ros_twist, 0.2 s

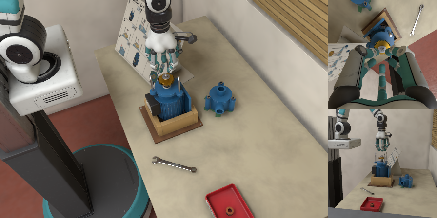R 449 -93 300, 0 0 -100, -100 1 0, 34, tips 0 -25 147, 24 -8 147, 14 20 147, -15 20 147, -24 -8 147. Base. Camera 230 -786 973, 17 60 -78, 93 -37 -8

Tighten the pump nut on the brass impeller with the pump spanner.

twist: {linear: {x: 0.001, y: -0.027, z: 0.007}, angular: {x: 0.00, y: 0.01, z: 0.39}}
gripper: {position: 0.034}
thumb: {thumb_x: 0.000, thumb_y: 0.000, thumb_z: 0.000}
index: {index_x: 0.000, index_y: 0.000, index_z: 0.000}
middle: {middle_x: 0.000, middle_y: 0.000, middle_z: 0.000}
ring: {ring_x: 0.000, ring_y: 0.000, ring_z: 0.000}
little: {little_x: 0.000, little_y: 0.000, little_z: 0.000}
cmd_vel: {linear: {x: 0.000, y: 0.000}, angular: {z: 0.00}}
